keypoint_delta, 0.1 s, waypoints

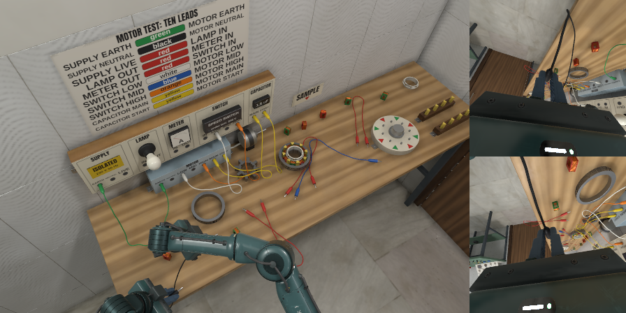R -97 1082 426, 49 81 31, -54 0 84, 12. L -183 1063 259, 43 82 38, -65 -1 76, 12. Base. Camera 1288, -1 83 56, 100 1 0

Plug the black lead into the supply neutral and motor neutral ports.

R513438489477501537482501511 L476450491481501509472501533 B500500500
